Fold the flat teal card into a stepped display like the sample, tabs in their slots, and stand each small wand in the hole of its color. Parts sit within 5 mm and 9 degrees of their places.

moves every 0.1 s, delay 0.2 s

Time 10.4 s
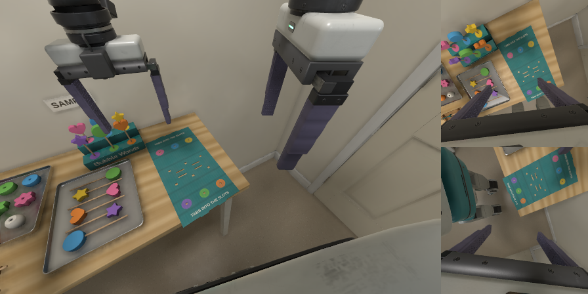C548 R525550300500600500501500600128e600501294 L450561320500600500597500525128e402503267

B500500548
B500500535
B500500521
R501500500 L501500500
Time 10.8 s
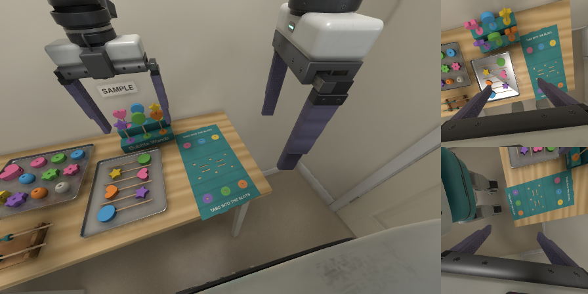C548 R525550300500600500501500600128e599501295 L450561320500600500597500525128e401504266

hold
R501500500
hold
L500500500
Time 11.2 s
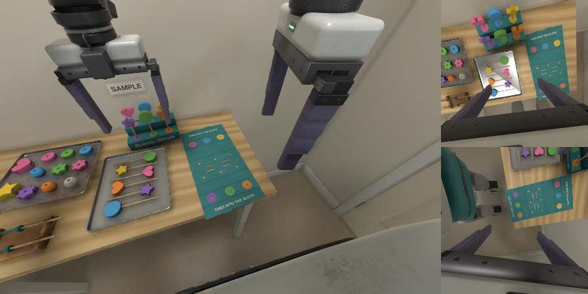C548 R525550300500600500501500600128e598501296 L450561320500600500597500525128e400504265

hold
hold
R495508499500498500460 L504504499499495498460
R489519497501495500460 L508508499497488495460
R482532494501491500460 L514513498496480491460
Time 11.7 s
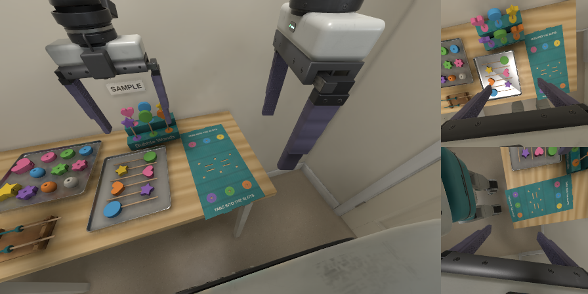C548 R525550300500600500501500600128e598501296 L451561320500600500597500526128e401504265

R476542493502488501460 L519517498494474488500
R472546492502487501500e477510517 L522520498493471487460
R472547492502487501500e473509516 L522520499494470487460
R472547492502487501500 L522519498494470487460e488510495
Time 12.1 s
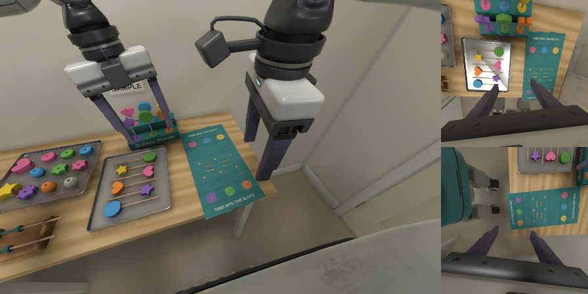C548 R518563297500600502488498599088e592505301 L457567319513599495585491552088e399508266

R474546492502487501500 L522518499493470486460
R481543495501491501500 L522518500493470486472
R489539497501495501500 L522519500494470487500
R496534498 L522519500494470487500
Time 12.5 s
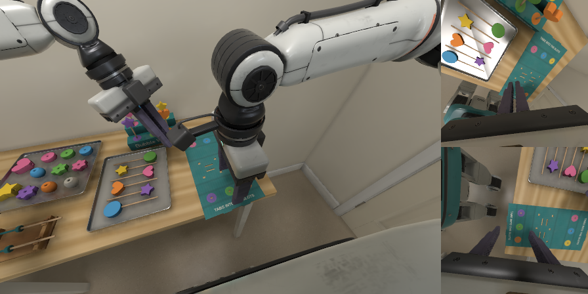C548 R506584294499600505468495595080e579510309 L467575319535594497550485585007e394513264

R499528499 L521518501493470487500
R499519500 L520518502493469486500e491505492
R500510501 L519519503494470487500e493502493
L517519506495476489500
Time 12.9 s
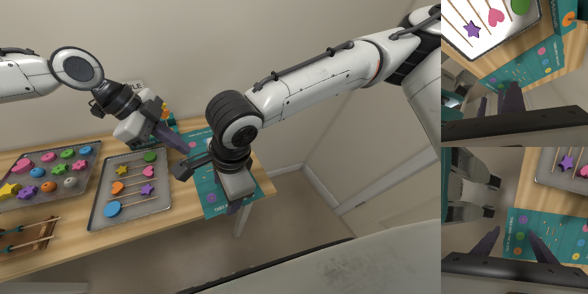C548 R503601293498600506464494593080e574518313 L477585319553584510497490599000e388519261

R501501500 L513521510496483492500
L508523516498491496500
R500500500 L505523519
L503520517
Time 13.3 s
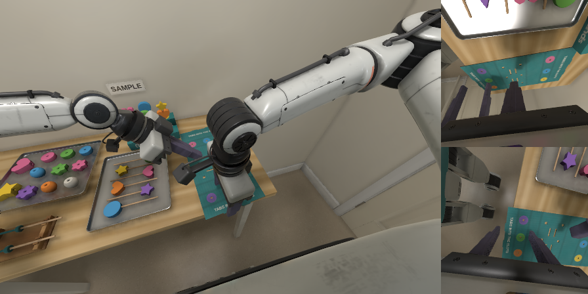C548 R503602293498600506464494593080e574519313 L484594323560577522465500594000e387521261

L502514512
L501507506
hold
hold
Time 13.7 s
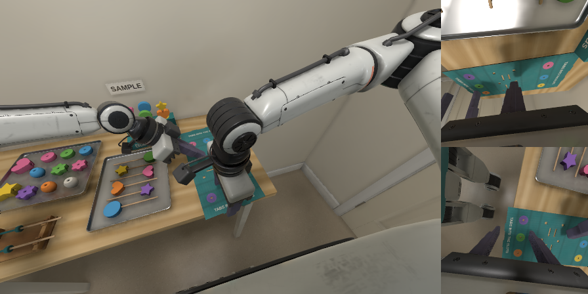C548 R503602293498600506464494593080e574519313 L485602329560577523464500593000e391527266

R500505501500499500500 L501505501
R499511501 L502510501
R499514501e497505502 L502513501
R499514501e497505502 L501513502
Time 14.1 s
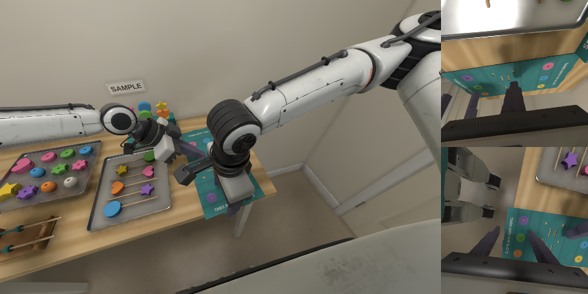C548 R503604293498600506464494593080e574520313 L486603330560577523464500593000e392528266

R499514502e495506501 L501512501
R499513502 L501511500
R498507503 L500511500
R497502505 L500510500
